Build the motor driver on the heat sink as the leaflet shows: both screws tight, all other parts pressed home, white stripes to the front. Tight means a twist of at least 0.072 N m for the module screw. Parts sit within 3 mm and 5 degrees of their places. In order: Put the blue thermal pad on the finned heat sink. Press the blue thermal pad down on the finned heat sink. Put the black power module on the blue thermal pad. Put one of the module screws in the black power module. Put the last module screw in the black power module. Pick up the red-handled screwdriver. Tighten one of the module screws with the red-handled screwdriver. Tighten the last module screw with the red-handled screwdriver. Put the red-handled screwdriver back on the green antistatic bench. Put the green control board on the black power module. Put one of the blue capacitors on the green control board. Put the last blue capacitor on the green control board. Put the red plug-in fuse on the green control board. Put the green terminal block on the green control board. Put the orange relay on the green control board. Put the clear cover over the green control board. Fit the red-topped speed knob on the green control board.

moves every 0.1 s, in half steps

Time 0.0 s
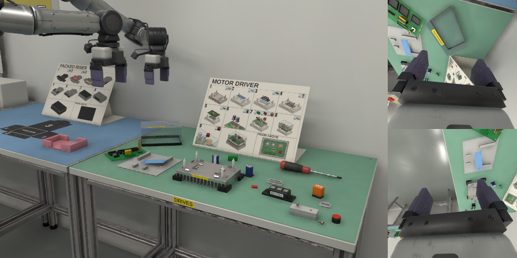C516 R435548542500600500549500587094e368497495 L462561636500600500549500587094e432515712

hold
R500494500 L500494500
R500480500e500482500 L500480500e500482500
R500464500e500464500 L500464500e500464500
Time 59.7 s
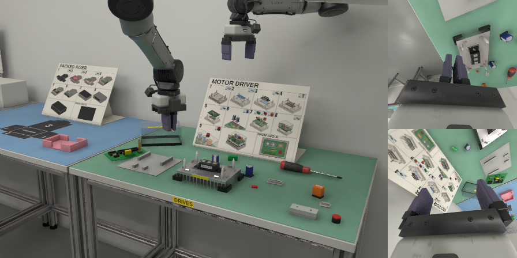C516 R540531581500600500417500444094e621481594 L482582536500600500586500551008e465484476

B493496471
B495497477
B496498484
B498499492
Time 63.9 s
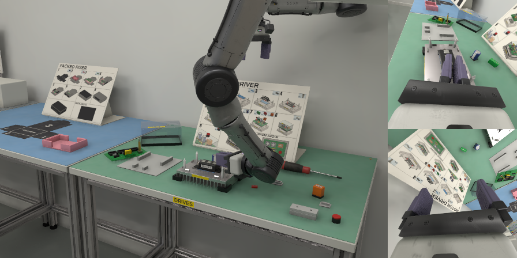C516 R551531584500600500413500450094e633481591 L521605532430514570570500571008e513533472

L502508501
L498508499
L498508499
hold
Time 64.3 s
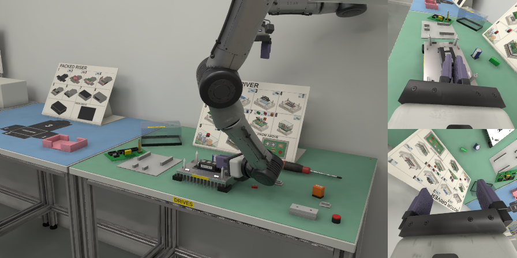C516 R551531584500600500413500450094e633481591 L521607532430514570571500571008e515534472

hold
L500500500
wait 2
L500504500
L500508500
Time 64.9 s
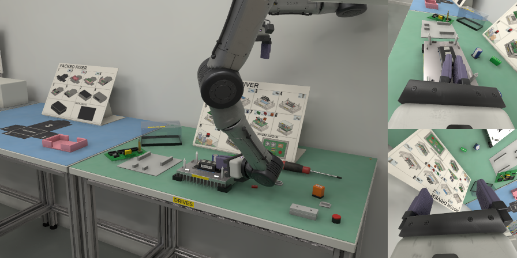C516 R551531584500600500413500450094e633481591 L521608532430514570570500571008e515534472

L502508501
L502508501
L500506500
hold
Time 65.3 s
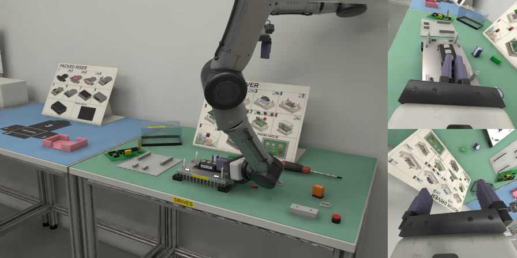C516 R551531584500600500413500450094e633481591 L521609532430514570570500571008e517535472

hold
hold
L500498500500500500510
L500498500500500500506
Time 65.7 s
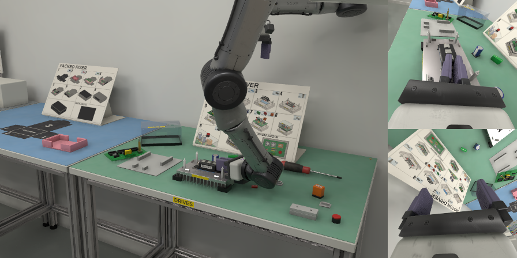C516 R551531584500600500413500450094e633481591 L521609532430514570571500571008e517535472

hold
hold
hold
hold
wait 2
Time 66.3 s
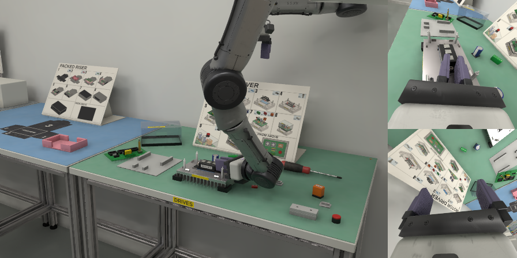C516 R551531584500600500413500450094e633481591 L521609532430514570571500571014e517535472

R511516491500518500460 L500482500
R524532482500536500460 L501462498
R534550471498552499460 L506454495494500494500
R542560467498564499500 L514454494488500486500e442474499
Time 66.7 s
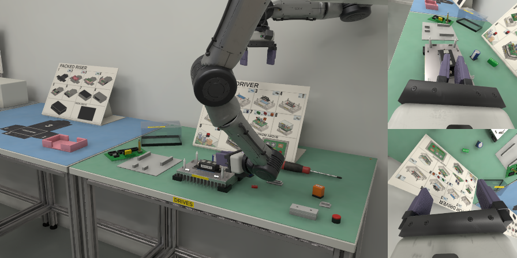C516 R556538581500600500404500473092e637486589 L522603531430517569571500571014e509532471

R547566464498570499460 L524454491481498480500
R546566466498572499460 L529456486474500475500
R545570464497570501467 L534462483470500470500
R545572464497570501500 L537470482466500467500
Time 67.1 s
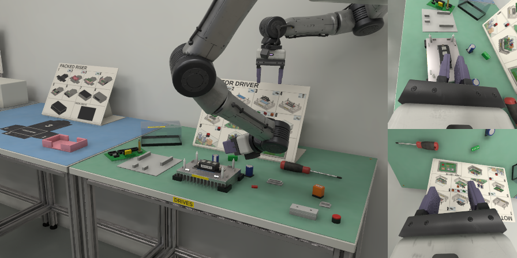C516 R566553573499600498403500526056e647497584 L528593528436543563570500571014e498526469

R547574464498570499500 L543476482467500465500
R547576464498572499500 L544478480467500465500
R545578464499572502500 L543480478464500466500e480484502
R546580466499570502500 L542480479464500466500e482484505
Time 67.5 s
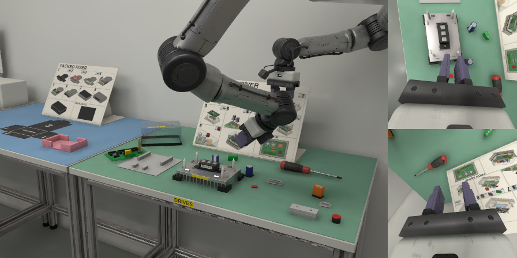C516 R576569565498600498431500573041e657508576 L537588524451573548570500571014e492523468

R544582465499570502500 L544482480467500465500e486488504
R545586464499570502500 L544484478465500464500
R547588464499570502500 L543484478465500464500
R546588466499572502500 L544484480466498467500
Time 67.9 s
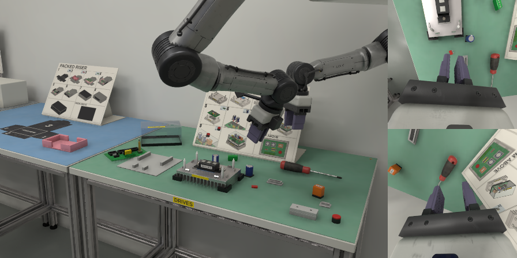C516 R586588557495600499478500598041e666519564 L547584519474593526570500571014e489520469

R544590465501572503500 L540488479468498469500
R545590464502568501500 L537490482471500470500
R539580468500558500500 L528490484478500476500
R530562478499546502500 L523492488483500482500
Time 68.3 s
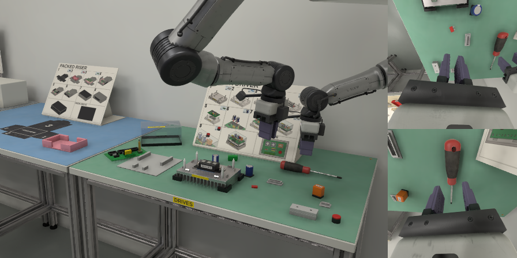C516 R595607550495600501528500596041e672527550 L555581515495600505570500572014e489520470

R519538487501530503500 L514496494489500488500
R511520493502516501500
R503508497
R500504500500502500500
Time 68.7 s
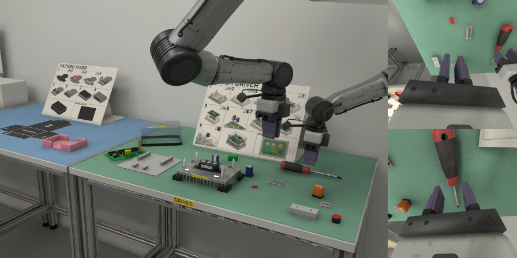C516 R598613548494600503542500591041e674530545 L557581514500600500570500572014e489520470

hold
hold
hold
R499518502500502500500
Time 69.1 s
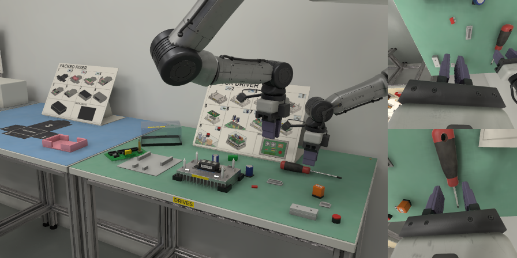C516 R598614548494600503543500590041e674530545 L557581514500600500570500572014e489520470

R499534504500504500500
R497540501
R499536502
R502526501
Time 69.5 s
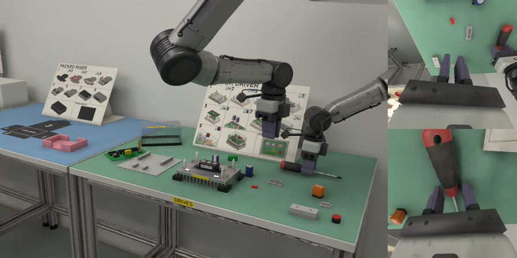C516 R598622549494600503544500590041e670532543 L557581514500600500570500572014e489520470

R500514500
R500508500
hold
hold
hold
